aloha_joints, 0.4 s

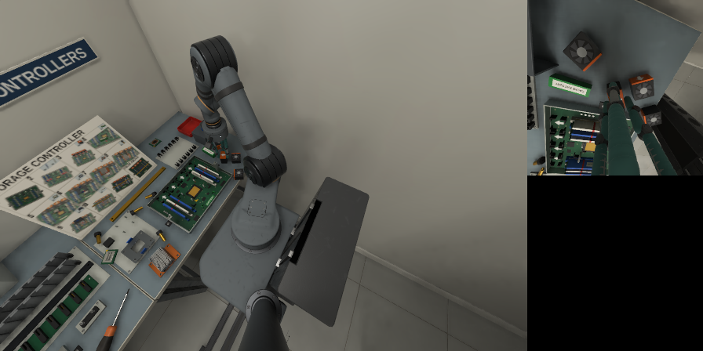R joints 70 -48 35 118 -7 33 -2, 418 -267 41, -1 2 -100, -50 -86 -1, 36. Torso joints 791. Base. Camera -27 110 752, 25 -44 -86, -87 -49 0
[1.227, -0.841, 0.610, 2.052, -0.117, 0.572, -0.032, 0.28, 0.791, 0.000, 0.000, 0.000]

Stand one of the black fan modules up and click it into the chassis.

[1.203, -0.819, 0.490, 2.040, -0.163, 0.725, -0.062, 0.22, 0.791, 0.000, 0.000, 0.000]
